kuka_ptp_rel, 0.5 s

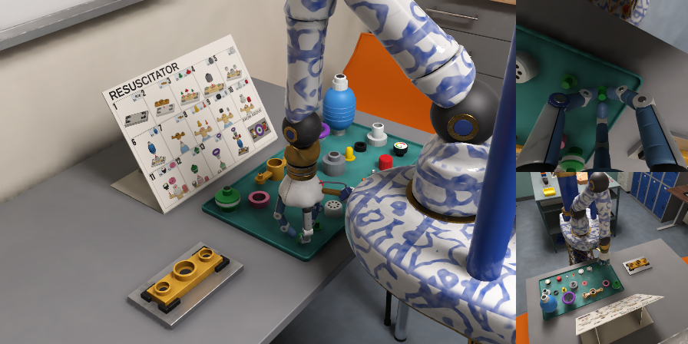R joints -19 37 -1 141 19 2 -83, 328 88 26, 0 0 -100, 14 99 0, 18, tips 0 -16 147, 14 8 147, -16 9 147. Torso joints 522. Base. Camera -248 896 833, 54 -64 -55, -78 -63 -3

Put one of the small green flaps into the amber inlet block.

PTP_REL {A1 0.09, A2 0.31, A3 0.13, A4 -0.08, A5 -0.01, A6 -0.23, A7 0.03}
GRIP(0.0)
SET_thumb({thumb_x 0.0, thumb_y 6.6, thumb_z -1.5})
SET_index({index_x -8.7, index_y -4.9, index_z -3.2})
SET_middle({middle_x 9.5, middle_y -5.6, middle_z -3.3})
